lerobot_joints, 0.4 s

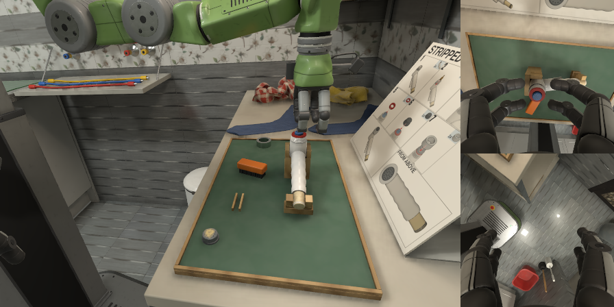R joints 6 -45 80 82 127 145 158, 404 -212 137, 11 6 -99, 76 -65 5, 126, tips 18 -74 147, 18 74 147, -18 74 147, -18 -74 147. L joints 10 24 55 23 135 127 -129, 621 291 136, 0 0 -100, 28 -96 0, 36, tips 18 26 131, 18 -26 131, -18 -25 130, -18 25 131. Torso joints 747. Base. Camera 686 -239 360, -38 80 -47, 92 39 -7
{"right_j1.pos": 5.9, "right_j2.pos": -44.9, "right_j3.pos": 80.3, "right_j4.pos": 82.2, "right_j5.pos": 126.6, "right_j6.pos": 145.1, "right_j7.pos": 158.2, "right_grip.pos": 100, "right_thumb_x.pos": 18.4, "right_thumb_y.pos": -73.8, "right_thumb_z.pos": 146.7, "right_index_x.pos": 18.4, "right_index_y.pos": 73.6, "right_index_z.pos": 146.7, "right_middle_x.pos": -18.4, "right_middle_y.pos": 73.6, "right_middle_z.pos": 146.7, "right_ring_x.pos": -18.4, "right_ring_y.pos": -73.7, "right_ring_z.pos": 146.7, "left_j1.pos": 9.8, "left_j2.pos": 23.8, "left_j3.pos": 55.1, "left_j4.pos": 22.7, "left_j5.pos": 135.0, "left_j6.pos": 126.8, "left_j7.pos": -128.8, "left_grip.pos": 28, "left_thumb_x.pos": 18.4, "left_thumb_y.pos": 25.9, "left_thumb_z.pos": 131.0, "left_index_x.pos": 18.4, "left_index_y.pos": -25.7, "left_index_z.pos": 131.1, "left_middle_x.pos": -18.4, "left_middle_y.pos": -25.2, "left_middle_z.pos": 130.5, "left_ring_x.pos": -18.4, "left_ring_y.pos": 25.1, "left_ring_z.pos": 130.8, "t1.pos": 747.1, "forward.pos": 0.0, "left.pos": 0.0, "turn_left.pos": 0.0}

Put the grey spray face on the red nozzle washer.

{"right_j1.pos": 5.9, "right_j2.pos": -44.9, "right_j3.pos": 80.3, "right_j4.pos": 82.2, "right_j5.pos": 126.6, "right_j6.pos": 145.1, "right_j7.pos": 158.2, "right_grip.pos": 100, "right_thumb_x.pos": 18.4, "right_thumb_y.pos": -73.8, "right_thumb_z.pos": 146.7, "right_index_x.pos": 18.4, "right_index_y.pos": 73.6, "right_index_z.pos": 146.7, "right_middle_x.pos": -18.4, "right_middle_y.pos": 73.6, "right_middle_z.pos": 146.7, "right_ring_x.pos": -18.4, "right_ring_y.pos": -73.6, "right_ring_z.pos": 146.7, "left_j1.pos": 9.7, "left_j2.pos": 24.1, "left_j3.pos": 55.3, "left_j4.pos": 22.4, "left_j5.pos": 134.7, "left_j6.pos": 127.2, "left_j7.pos": -129.0, "left_grip.pos": 39, "left_thumb_x.pos": 18.4, "left_thumb_y.pos": 36.4, "left_thumb_z.pos": 139.5, "left_index_x.pos": 18.4, "left_index_y.pos": -38.2, "left_index_z.pos": 140.6, "left_middle_x.pos": -18.4, "left_middle_y.pos": -38.7, "left_middle_z.pos": 140.5, "left_ring_x.pos": -18.4, "left_ring_y.pos": 38.6, "left_ring_z.pos": 140.8, "t1.pos": 747.1, "forward.pos": 0.2, "left.pos": 0.0, "turn_left.pos": 0.0}
